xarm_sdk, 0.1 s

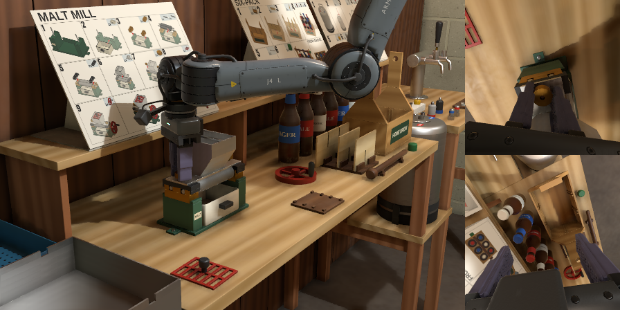R 396 -419 1174, 3 2 -100, -98 22 -2, 94. L 427 470 928, 0 1 -100, 91 -42 0, 26. Base. Camera -347 1329 1332, 57 -76 -30, -80 -60 0
right.set_servo_cartesian([396.4, -418.8, 1173.9, -178.8, 1.2, -102.7])
right.set_gripper_position(850)
left.set_servo_cartesian([427.3, 470.5, 927.7, -180.0, -0.5, 65.2])
left.set_gripper_position(234)
base.move(0.0, 0.0, 0.0)

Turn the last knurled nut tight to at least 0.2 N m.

right.set_servo_cartesian([396.4, -419.3, 1174.0, -178.8, 1.2, -102.7])
left.set_servo_cartesian([427.6, 470.0, 927.8, -180.0, -0.5, 39.2])
left.set_gripper_position(0)
base.move(-0.1, 0.0, 0.0)
